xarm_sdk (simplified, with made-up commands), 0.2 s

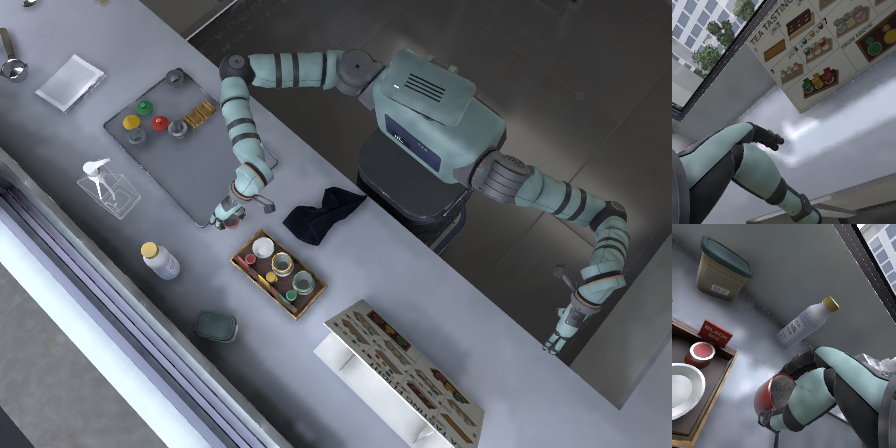R 587 -222 91, 1 0 -100, 94 -34 1, 43, tips 13 10 105, 18 64 106, 4 67 105. L 253 563 145, 0 0 -100, -94 -34 0, 81, tips 13 10 103, 18 -89 104, 3 -89 105. Base. Camera 781 306 1479, -26 -22 -94, -68 73 2
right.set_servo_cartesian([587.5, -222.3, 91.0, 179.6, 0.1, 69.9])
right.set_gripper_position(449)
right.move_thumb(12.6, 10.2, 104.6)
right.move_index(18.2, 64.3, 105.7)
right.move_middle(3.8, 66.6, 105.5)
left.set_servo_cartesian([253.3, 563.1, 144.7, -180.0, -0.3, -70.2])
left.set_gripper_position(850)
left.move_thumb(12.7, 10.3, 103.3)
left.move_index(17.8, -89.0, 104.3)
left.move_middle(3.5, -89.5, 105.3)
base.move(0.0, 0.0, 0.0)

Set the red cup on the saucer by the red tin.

right.set_servo_cartesian([580.7, -169.7, 95.9, 179.7, 0.1, 70.0])
right.set_gripper_position(295)
right.move_thumb(12.8, 22.1, 103.5)
right.move_index(17.8, 58.0, 104.9)
right.move_middle(4.0, 60.9, 104.4)
left.set_servo_cartesian([253.0, 563.1, 144.7, -179.9, -0.4, -70.2])
